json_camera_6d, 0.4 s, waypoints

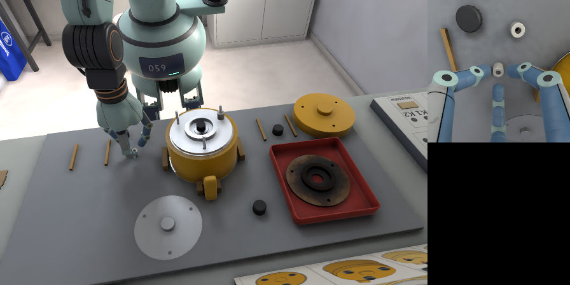R -190 9 633, 3 67 74, 93 25 -26, 25, tips 0 -21 146, 17 10 146, -18 10 147. Base. Camera 518, -2 -67 -74
{"arm": {"position": [-0.190, 0.009, 0.633], "rotation": [0.359, -0.696, 0.621, 0.933, 0.246, -0.264], "gripper": 0.025, "thumb": [0.000, -0.021, 0.146], "index": [0.017, 0.010, 0.146], "middle": [-0.018, 0.010, 0.147]}, "base": [0.000, 0.000, 0.000]}

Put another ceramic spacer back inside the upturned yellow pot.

{"arm": {"position": [-0.191, 0.018, 0.644], "rotation": [0.357, -0.696, 0.623, 0.934, 0.246, -0.259], "gripper": 0.025, "thumb": [0.000, -0.021, 0.146], "index": [0.018, 0.010, 0.146], "middle": [-0.017, 0.009, 0.147]}, "base": [0.000, 0.000, 0.000]}
